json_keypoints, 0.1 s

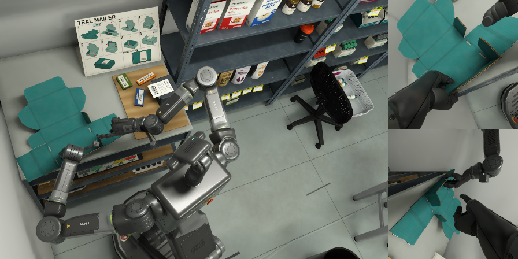R 442 30 1012, 74 -10 -67, 11 99 -2, 0, tips 25 84 87, 27 144 97, 5 40 64, -10 38 58, -21 37 54. L 422 254 896, -32 4 -95, -94 13 32, 35, tips 21 -49 120, 21 -95 127, 4 -103 126, -13 -93 124, -30 -93 108. Base. Camera -145 512 2620, 20 -42 -88, -62 -75 22
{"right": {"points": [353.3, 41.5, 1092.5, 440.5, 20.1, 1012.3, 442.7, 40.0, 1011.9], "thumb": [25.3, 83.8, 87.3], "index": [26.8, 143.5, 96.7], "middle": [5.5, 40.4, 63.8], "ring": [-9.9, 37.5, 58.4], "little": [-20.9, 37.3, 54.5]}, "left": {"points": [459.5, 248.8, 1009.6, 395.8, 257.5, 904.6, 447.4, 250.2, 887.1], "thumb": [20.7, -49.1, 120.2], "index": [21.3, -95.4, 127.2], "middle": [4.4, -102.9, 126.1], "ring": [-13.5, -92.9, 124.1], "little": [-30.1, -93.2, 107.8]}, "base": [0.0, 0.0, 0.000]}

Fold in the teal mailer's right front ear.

{"right": {"points": [353.3, 41.4, 1092.4, 440.5, 20.0, 1012.2, 442.7, 39.9, 1011.9], "thumb": [25.0, 84.2, 87.1], "index": [26.9, 143.5, 96.7], "middle": [5.5, 40.4, 63.7], "ring": [-10.1, 37.5, 58.5], "little": [-20.4, 37.3, 54.3]}, "left": {"points": [460.3, 248.9, 1008.6, 401.7, 256.6, 902.0, 441.6, 251.2, 888.2], "thumb": [21.3, -53.3, 118.8], "index": [24.3, -78.4, 129.2], "middle": [3.4, -102.9, 126.1], "ring": [-15.5, -75.9, 124.1], "little": [-32.1, -78.2, 111.8]}, "base": [0.1, 0.0, 0.000]}
